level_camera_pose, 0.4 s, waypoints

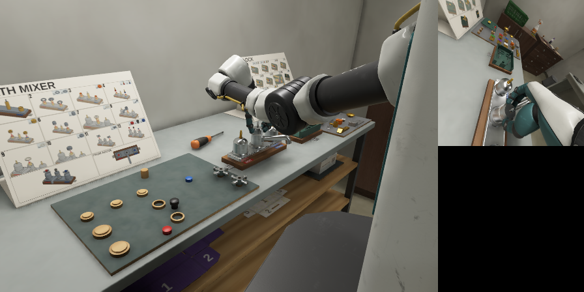R 135 337 937, 0 100 0, 90 0 43, 30, tips 14 24 124, 24 70 125, 6 68 125, -10 43 56, -22 41 51. Base. Camera 434, 1 39 92, 100 -2 0
R534584484500600500590500543030t500500500i500500500m500500500r500500500l500500500 B500500500

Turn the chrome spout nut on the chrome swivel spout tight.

R534584484500600500571500570038t500497500i500505500m500504500l501499501
